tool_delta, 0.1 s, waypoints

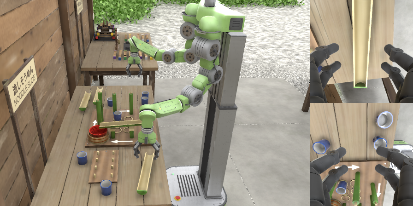R -135 840 2052, 0 100 0, 100 0 8, 51, tips 19 -33 147, 18 34 146, -18 34 146, -18 -34 147. L -16 943 1196, 0 100 0, 99 0 -10, 77, tips 19 47 147, 18 -46 146, -18 -46 146, -18 46 146. Base. Camera 1086, 1 47 88, 100 -3 0

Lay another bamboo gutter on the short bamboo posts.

R500500500499500501501i500501500m500500500r500500500 L499501515499499501501t500500500i500500500m500500500r500500500 B500500500
